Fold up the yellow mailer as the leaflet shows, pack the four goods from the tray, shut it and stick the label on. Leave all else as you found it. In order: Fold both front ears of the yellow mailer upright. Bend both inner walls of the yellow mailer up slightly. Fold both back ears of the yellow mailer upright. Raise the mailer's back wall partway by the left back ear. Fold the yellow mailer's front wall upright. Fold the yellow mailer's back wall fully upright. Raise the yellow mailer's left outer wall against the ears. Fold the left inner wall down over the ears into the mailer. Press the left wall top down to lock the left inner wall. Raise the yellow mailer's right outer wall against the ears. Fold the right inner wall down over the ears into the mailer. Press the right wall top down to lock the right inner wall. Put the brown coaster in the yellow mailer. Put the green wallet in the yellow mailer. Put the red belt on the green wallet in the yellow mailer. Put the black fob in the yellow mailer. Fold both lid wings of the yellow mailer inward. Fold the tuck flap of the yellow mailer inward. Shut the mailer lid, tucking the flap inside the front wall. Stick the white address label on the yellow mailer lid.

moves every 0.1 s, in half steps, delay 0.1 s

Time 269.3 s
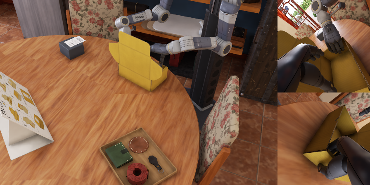C543 R494752586478595480580506440010t516536623i521560625m504562625r488560621l473562610e540708657 L529724553469595507582531451091t515505625i521400625m504399625r488400621l472399604e621712575

R500502500503492505500i500503500m500495500r500495500l500494500 L582506461507456483500t500501499i500502499r500502500l500503502
R500500500503494503500r500495500l500494500 L560504473506468487500i500500499l500501500
Rm500495500r500495500 L534504485502482492500l500503501
Rm500495500 L514502494
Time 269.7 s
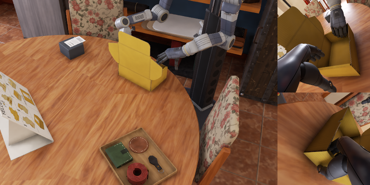C543 R494752586475595480583510445013t515532624i521562625m504557625r488554622l473556610e539708657 L546726545478597505595522480084t516503625i521404625m504403625r488403621l472403606e628711586

R503500503m500495500r500498500
R505500504500504500500t501507499i500496499m500499499r500501500l500502500 Lt500496501i500504500m500502500
R507500504500510500500t502517495i500491497m500499498 Lt499500500i500499500m500500499
R509498505499514502500t503524491i499488496m501497497 Lt500495500i500501500m500501500
